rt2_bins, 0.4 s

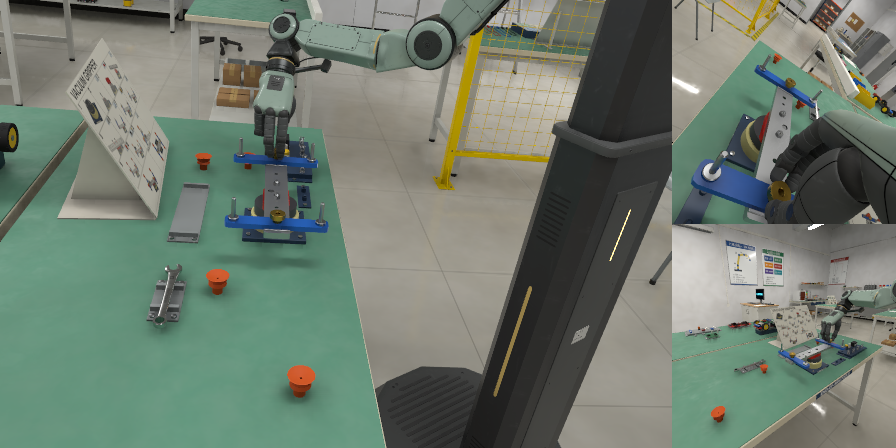R 445 356 921, -4 3 -100, -74 67 4, 19, tips 20 37 148, 31 75 150, 9 76 150, -13 50 68. Base. Camera -626 1004 1432, 69 -54 -48, -56 -82 11

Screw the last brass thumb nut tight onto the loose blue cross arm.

0 128 127 127 127 128 30 246 128 128 128 128 128 128 128 128 128 128 128 128 128 128 128
